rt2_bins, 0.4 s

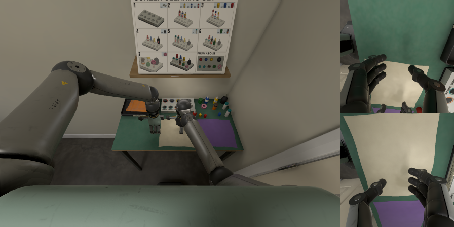R 523 -71 68, 2 0 -100, 100 -1 2, 49, tips 0 -34 145, 23 33 147, 0 33 147, -23 33 147. L 524 93 69, -3 0 -100, 100 0 -3, 50, tips 0 35 145, 23 -33 147, 0 -33 147, -23 -33 147. Base. Head 0 54. Camera 128 -2 787, 58 0 -81, 0 -100 0

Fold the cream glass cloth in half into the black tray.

0 128 127 128 128 128 128 154 128 128 128 128 128 128 128 128 128 128 128 128 128 127 128 128 128 128 155 128 128 128 128 128 128 128 128 128 128 128 128 128 78 128 128 128
